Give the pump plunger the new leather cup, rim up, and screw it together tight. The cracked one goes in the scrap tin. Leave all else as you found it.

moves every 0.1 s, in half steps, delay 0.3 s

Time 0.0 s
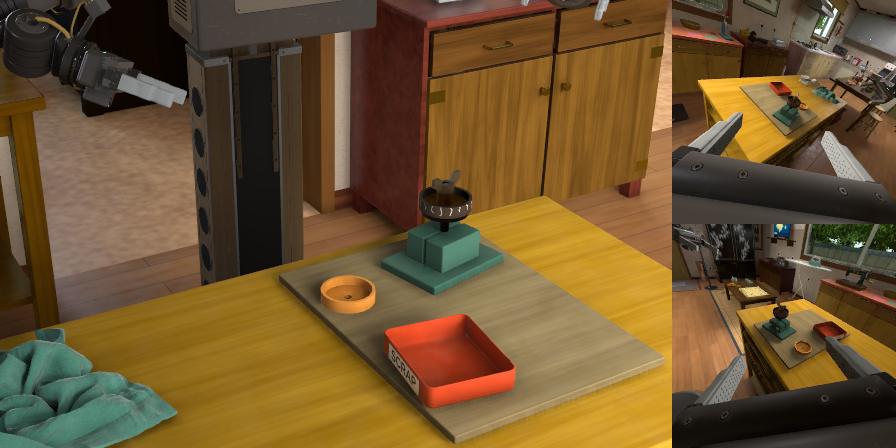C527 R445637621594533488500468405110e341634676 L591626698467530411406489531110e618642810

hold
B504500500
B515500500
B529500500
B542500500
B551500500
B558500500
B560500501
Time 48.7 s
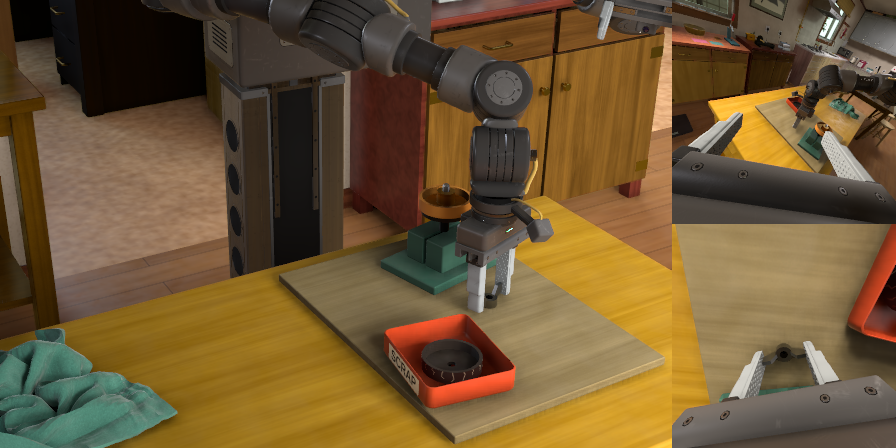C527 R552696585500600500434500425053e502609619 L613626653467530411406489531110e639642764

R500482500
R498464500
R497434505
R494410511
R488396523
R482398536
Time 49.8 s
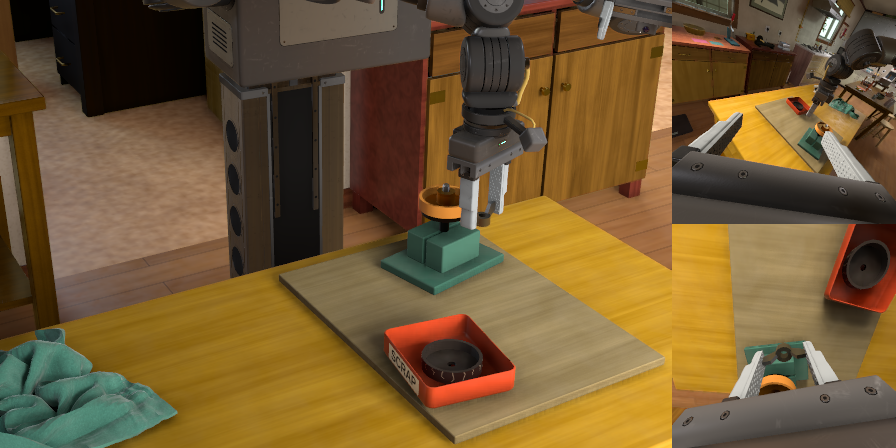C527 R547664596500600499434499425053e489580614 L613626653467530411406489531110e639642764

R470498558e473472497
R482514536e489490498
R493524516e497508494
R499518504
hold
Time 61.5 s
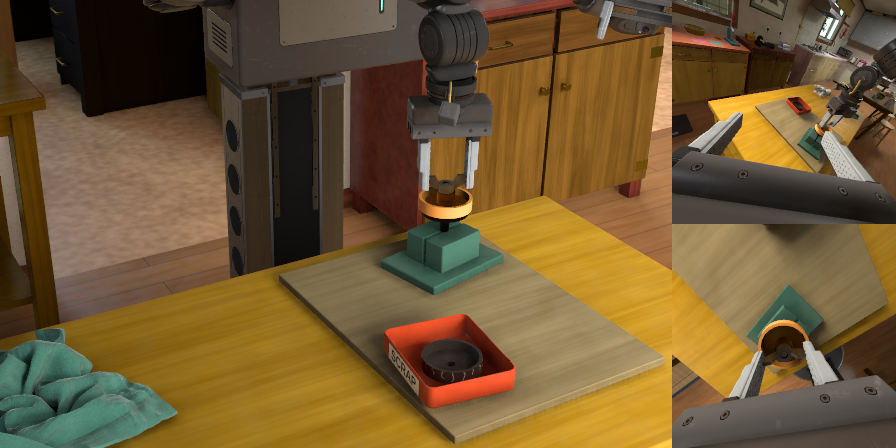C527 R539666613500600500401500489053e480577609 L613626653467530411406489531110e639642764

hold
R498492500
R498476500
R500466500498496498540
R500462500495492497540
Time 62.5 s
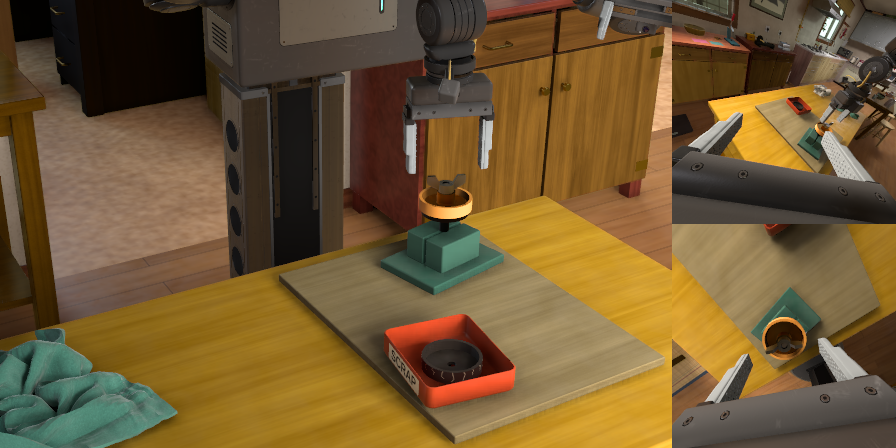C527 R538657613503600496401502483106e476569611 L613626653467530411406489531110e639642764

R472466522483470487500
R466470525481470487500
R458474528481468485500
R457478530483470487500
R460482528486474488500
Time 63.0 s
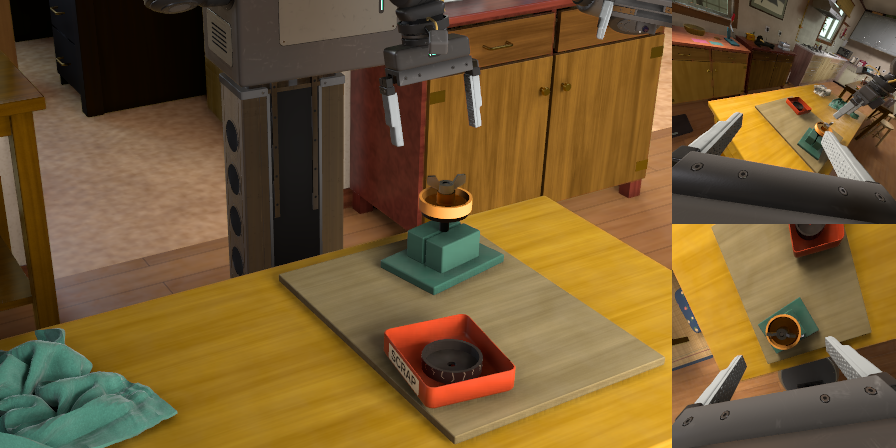C527 R533646616518597483410509457110e463559611 L613626653467530411406489531110e639642764

R470484522488478490500
R481490516493486493500
R490496510496492499500
hold
R500498500500500500500
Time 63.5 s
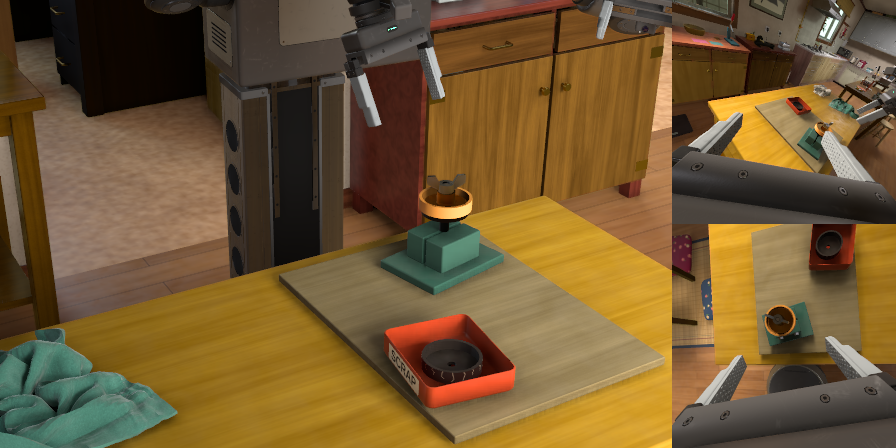C527 R524641623533591476424511436110e452555611 L613626653467530411406489531110e639642764

hold
hold
hold
hold
hold
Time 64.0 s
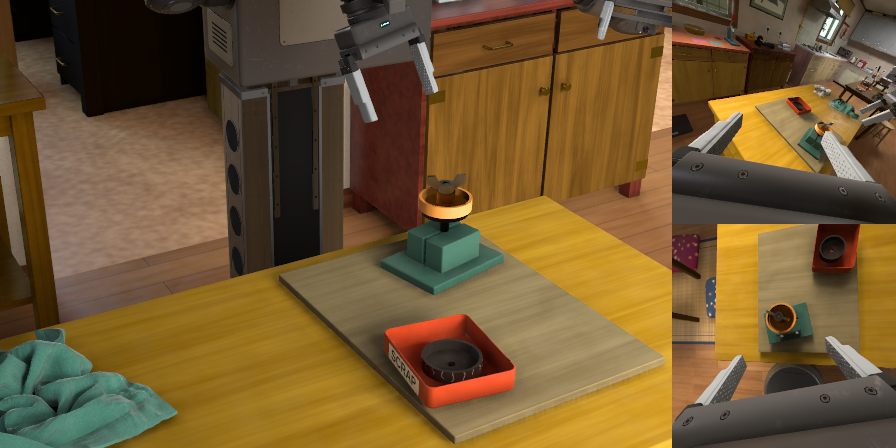C527 R523641624534591475426510434110e452555611 L613626653467530411406489531110e639642764

hold
hold
R498500500
hold
hold
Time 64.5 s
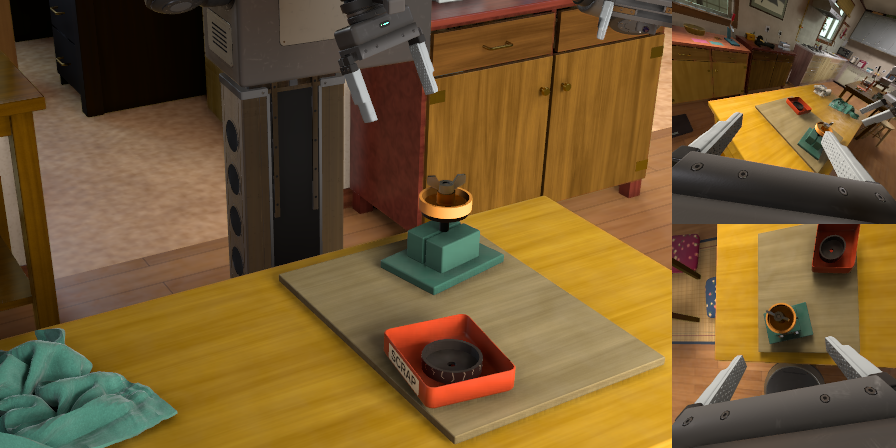C527 R523641624534591475426510434110e452555611 L613626653467530411406489531110e639642764

R500500500
hold
hold
hold
hold
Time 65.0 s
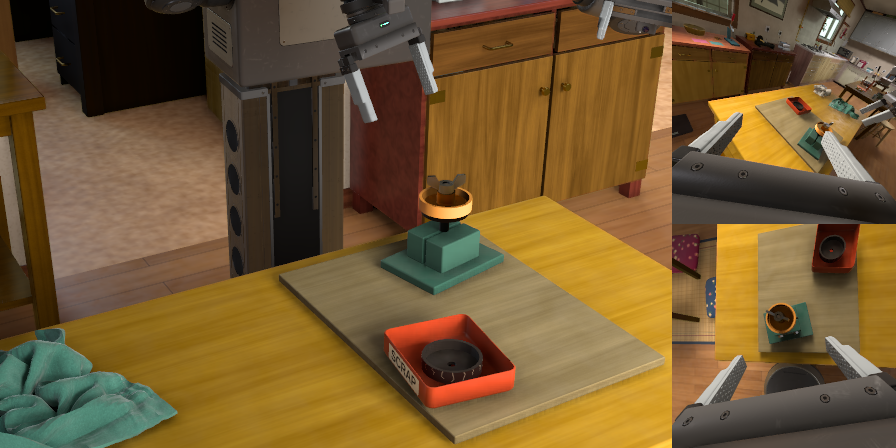C527 R523641624534591475426510434110e451555611 L613626653467530411406489531110e639642764

done
